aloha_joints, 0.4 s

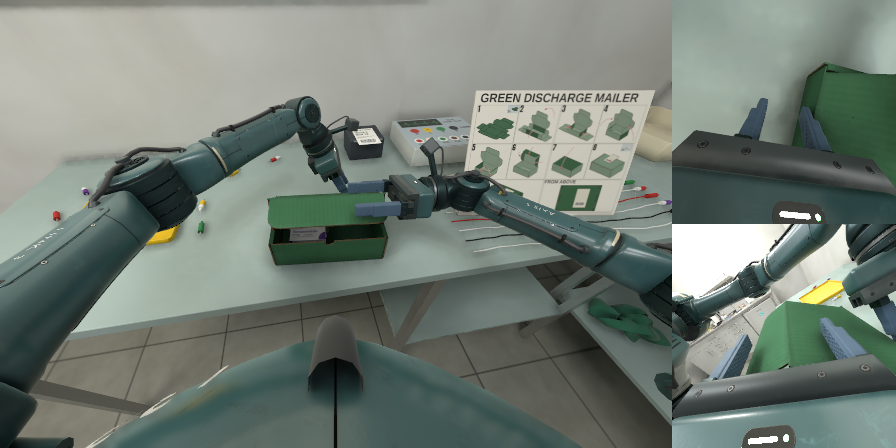R joints 58 49 -68 98 -21 49 -73, 445 -40 163, -8 100 -1, 95 7 -30, 97. L joints 81 7 -76 49 94 -75 133, 607 -23 68, 4 -44 -90, -100 -8 -1, 45. Torso joints 360. Base. Head 0 46. Camera 110 0 439, 70 0 -72, 0 -100 0
[1.413, 0.121, -1.331, 0.850, 1.633, -1.304, 2.320, 0.41, 1.006, 0.850, -1.191, 1.719, -0.372, 0.847, -1.266, 0.88, 0.360, 0.000, 0.000, 0.000, -0.001, 0.801]

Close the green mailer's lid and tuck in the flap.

[1.411, 0.127, -1.331, 0.862, 1.632, -1.303, 2.327, 0.41, 0.937, 0.813, -1.131, 1.668, -0.428, 0.887, -1.493, 0.82, 0.360, 0.000, 0.000, 0.000, -0.001, 0.801]
